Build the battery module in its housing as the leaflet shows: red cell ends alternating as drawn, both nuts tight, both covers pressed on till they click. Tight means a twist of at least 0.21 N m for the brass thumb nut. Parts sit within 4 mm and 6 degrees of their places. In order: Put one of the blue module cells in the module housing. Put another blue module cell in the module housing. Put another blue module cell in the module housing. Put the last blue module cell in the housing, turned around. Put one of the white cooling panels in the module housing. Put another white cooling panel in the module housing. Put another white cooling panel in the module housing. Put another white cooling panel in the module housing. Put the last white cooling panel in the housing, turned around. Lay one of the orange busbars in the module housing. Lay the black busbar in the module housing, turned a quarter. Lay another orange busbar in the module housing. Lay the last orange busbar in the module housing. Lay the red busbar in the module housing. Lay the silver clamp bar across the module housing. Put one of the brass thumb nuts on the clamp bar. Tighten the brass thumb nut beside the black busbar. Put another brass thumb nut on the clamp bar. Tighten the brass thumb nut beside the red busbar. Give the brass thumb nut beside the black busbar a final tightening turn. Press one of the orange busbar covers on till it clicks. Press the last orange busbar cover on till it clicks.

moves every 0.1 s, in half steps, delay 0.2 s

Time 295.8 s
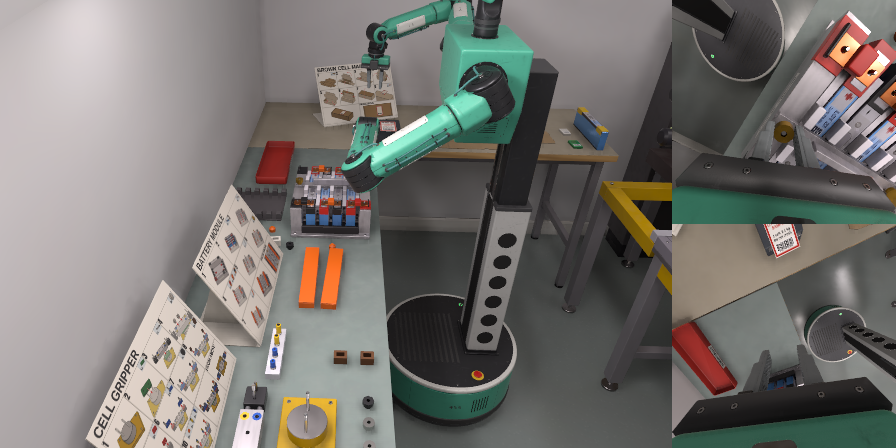C533 R544674788500600500597500475037e629600819 L530729678500600499406500467027e522668586

L501498498502606501500
L503498497500606500500
L503498497499606502500e479454514
L503498497499606502500
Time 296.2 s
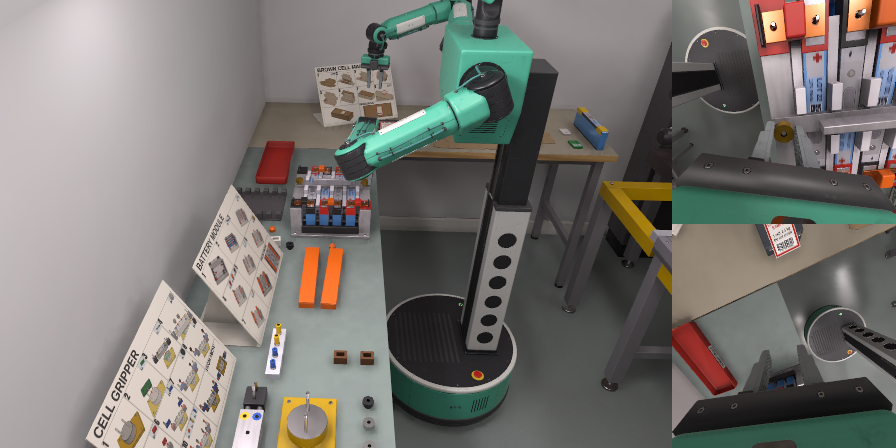C533 R544674788500600500597500475037e629600819 L530729678500600500409500541027e517660587

L503498497500606500500
L503498497500604500500
L503498497502606501500
L504498495502606501500e486458516
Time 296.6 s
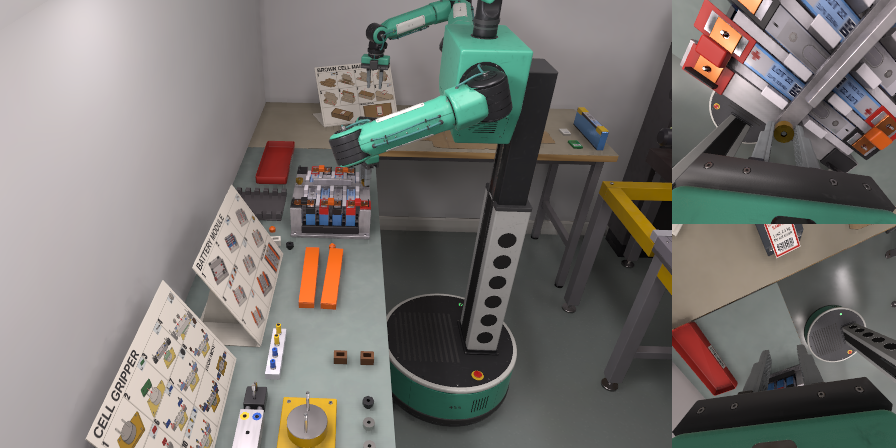C533 R544674788500600500597500475037e629600819 L530729678500600500473500596027e512649591

L504498495500606500500
L504498495500606500500
L504498495500604500500
L504498495500606500500
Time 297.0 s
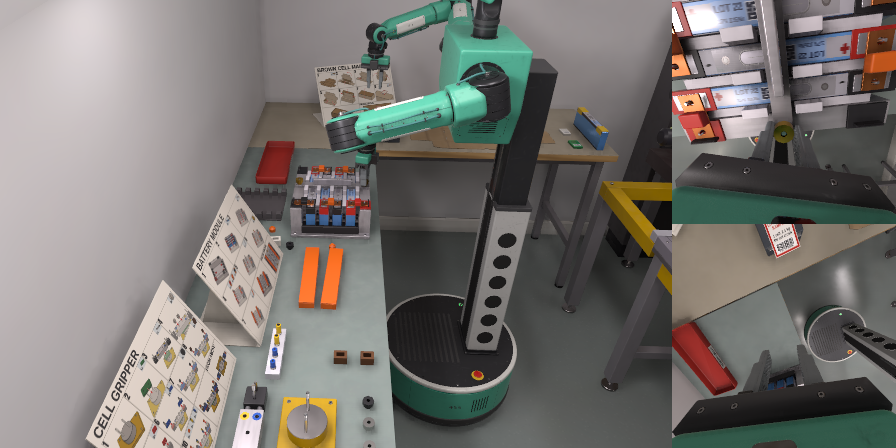C533 R544674788500600500597500475037e629600819 L530729679501600500549500587027e510640594

L504498493500604500500
L504498493500592500500
L504498493500574500500e496474513
L504498495500542500500
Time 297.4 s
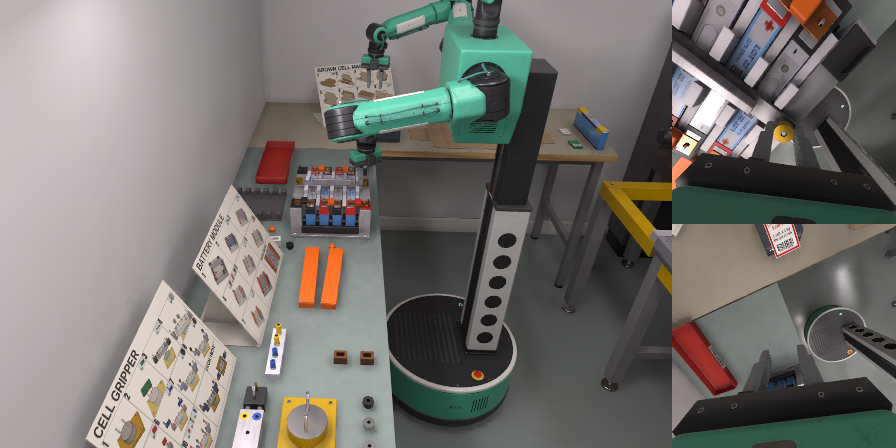C533 R544674788500600500597500475037e629600819 L530729678501600500595500532027e508635597

hold
L503498499
hold
L503498499500498500514
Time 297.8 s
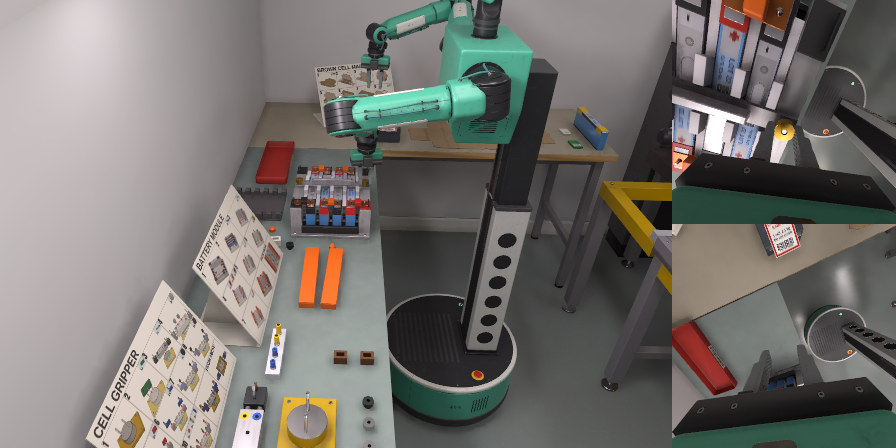C533 R544674788500600500597500475037e629600819 L530729678500600499599500514025e508632598

L503498499500484500511
L503498499500466500500
L501498498500434500500
L501500498500406500500
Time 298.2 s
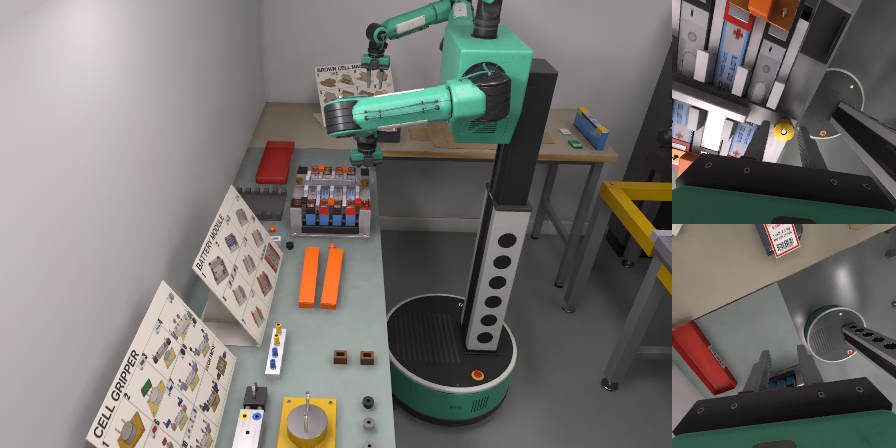C533 R544674788500600500597500475037e629600819 L530728678500600499597500525036e508633597

L501500496500394500500
L503498497500394500500
L503498499500392500500e508530488
L503500499500392500500
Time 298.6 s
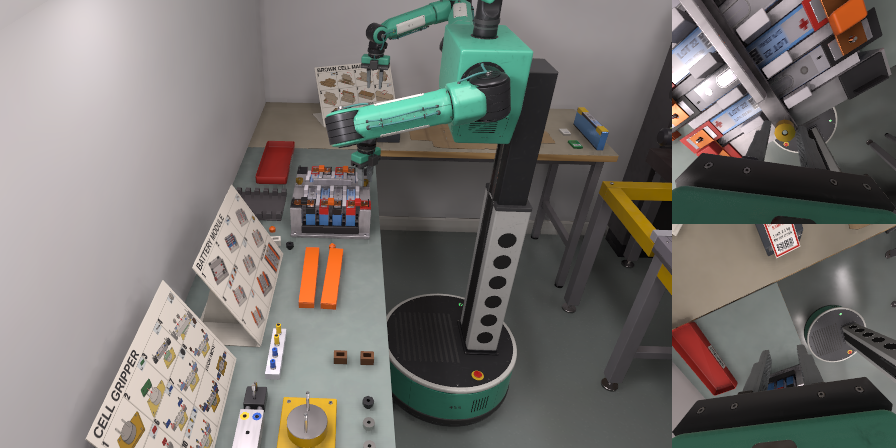C533 R544674788500600500597500475037e629600819 L530728678501600500555500584036e510640594

L501498498499390502500
L503498499499390502500
L501498498500392500500
L501500498500392500500
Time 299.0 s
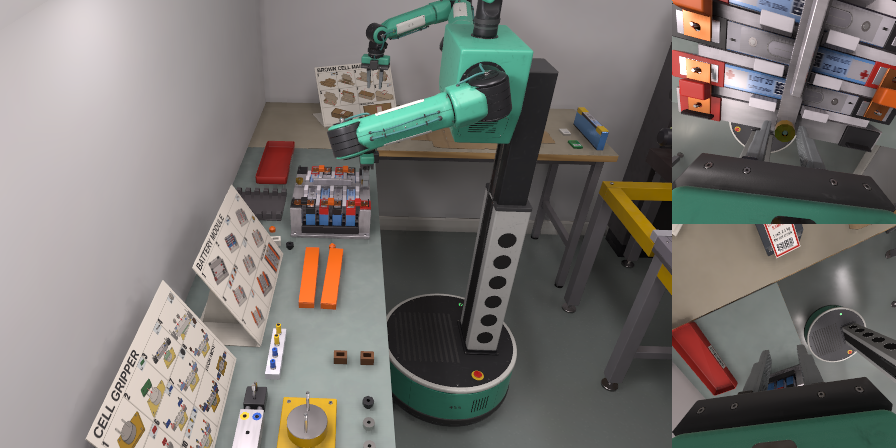C533 R544674788500600500597500475037e629599819 L530728678500600500478500598036e512648591

L501500498500392500500e513536492
L503498499500392500500
L503498499500392500500
L503498497500394500500
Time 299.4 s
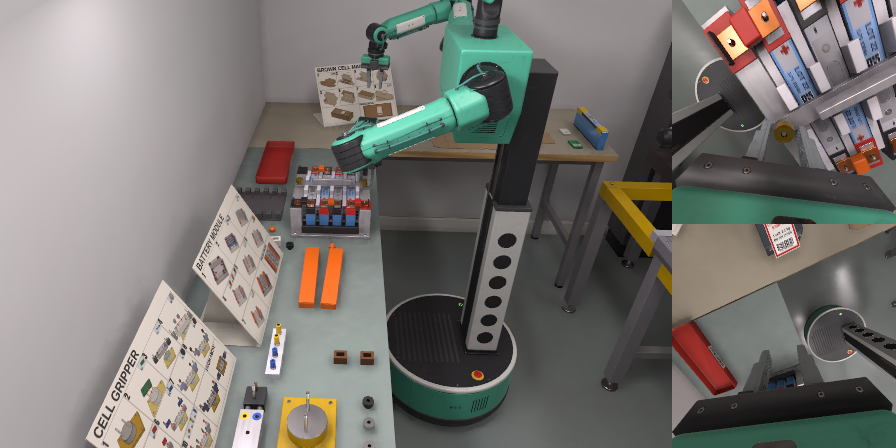C533 R544674788500600500597500475037e629600819 L530729678500600500420500560036e515654589

L501498496500406500500
L501498498500428500480
hold
L503500499500502500500
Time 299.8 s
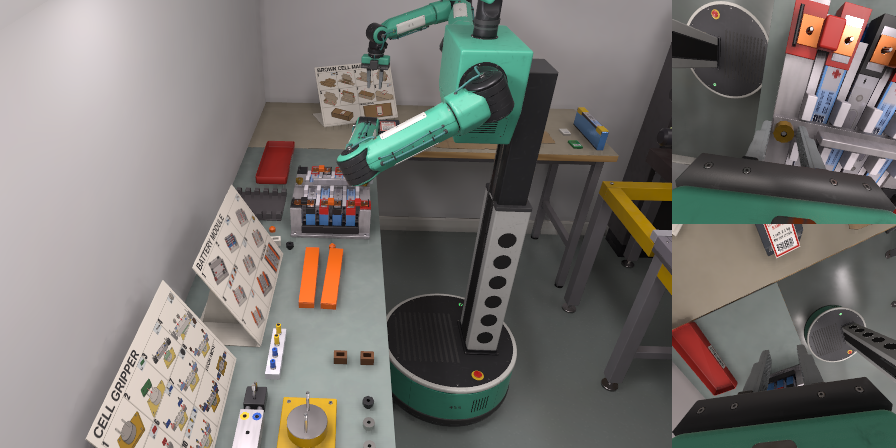C533 R544674788500600500597500475037e629600819 L530728678500600500400500492036e519663587

L501500498500532500500
L501500498499548502500
L501500498499554502500e485472508
L501500498500556500500
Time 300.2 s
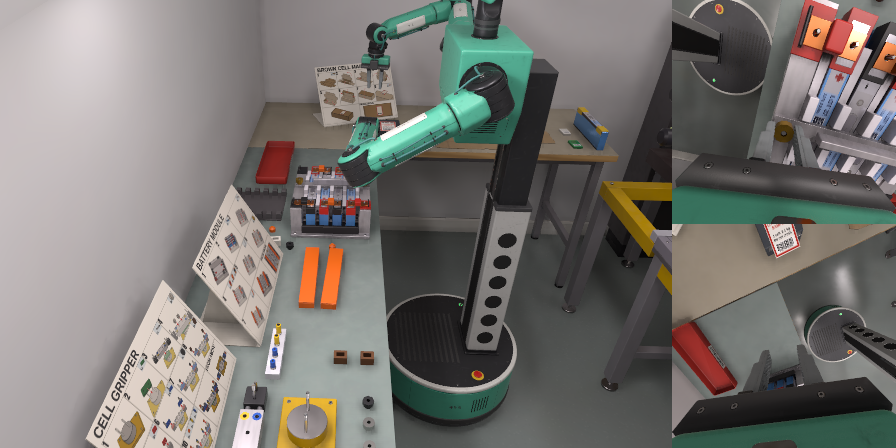C533 R544674788500600500597500475037e629600819 L530728678500600500400500498025e519664587

L503500499500556500500
L503500499500554500500
L503500499500554500500
L503500497500554500500
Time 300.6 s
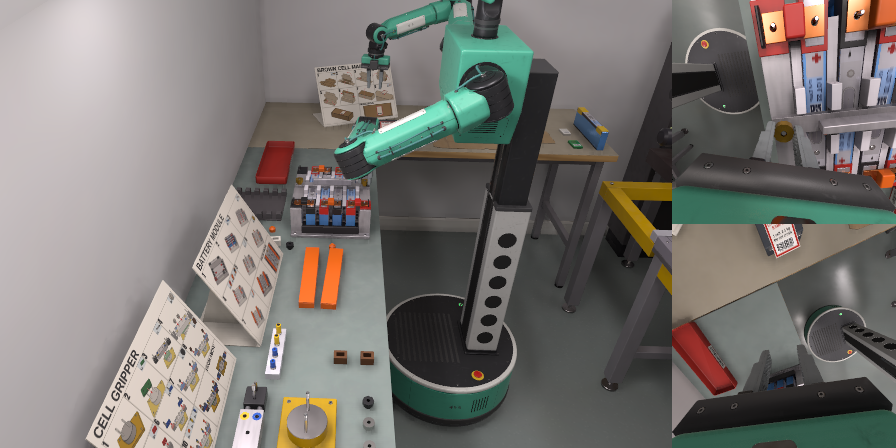C533 R544674788500600500597500475037e629600819 L530728678500600499409500542025e516658588

L503500497500556500500
L503500497500554500500
L503500497500554500500e491476510
L503500497500554500500
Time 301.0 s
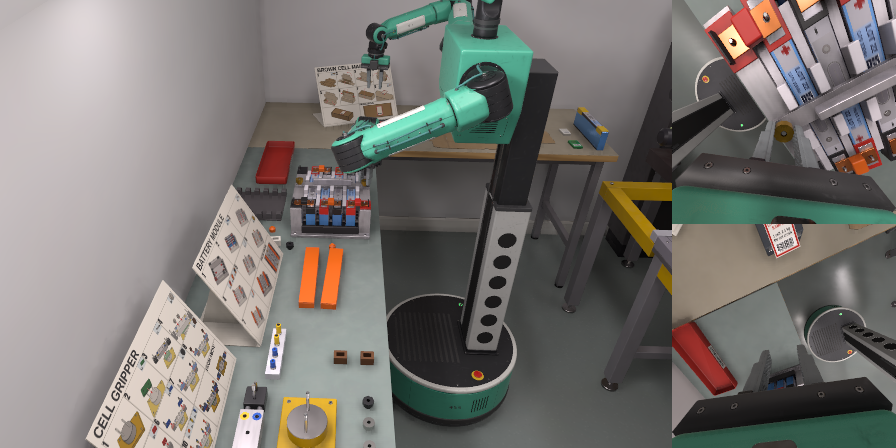C533 R544674788500600500597500475037e629600819 L530728678500600499433500574025e514654589

L503500497500554500500
L505500497500554500500
L505500497500554500500
L505500497500554500500
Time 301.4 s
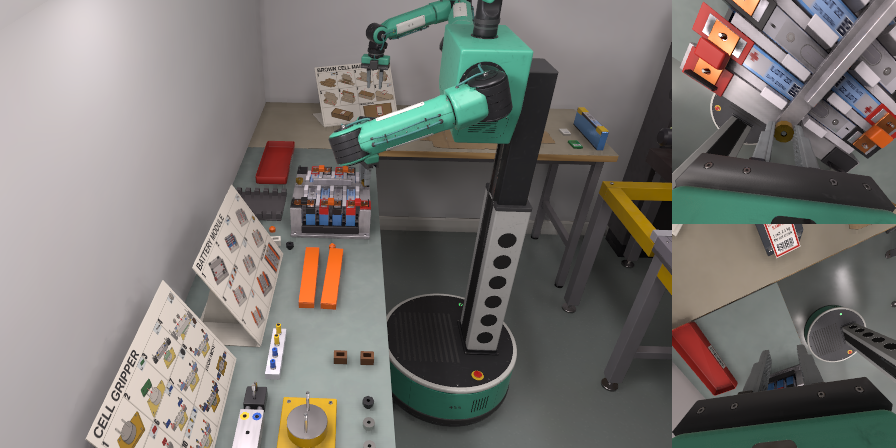C533 R544674788500600500597500475037e629599819 L530728678500600500462500592025e513650590

L506500496502554501500
L506500496502554501500
L506500496500554500500
L506500496500554500500
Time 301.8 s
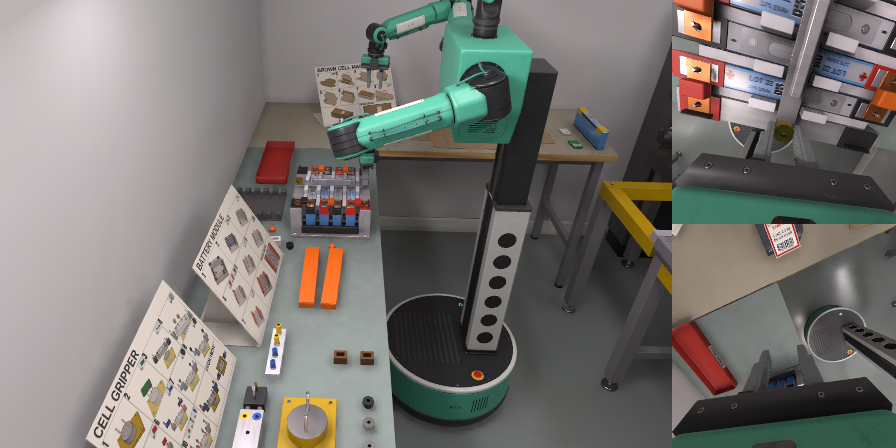C533 R544674788500600500597500475037e629599819 L530728678500600500506500600025e511645592

L506500496500554500500e494478513
L506500496500554500500
L506500496500554500500
L504500495500554500500
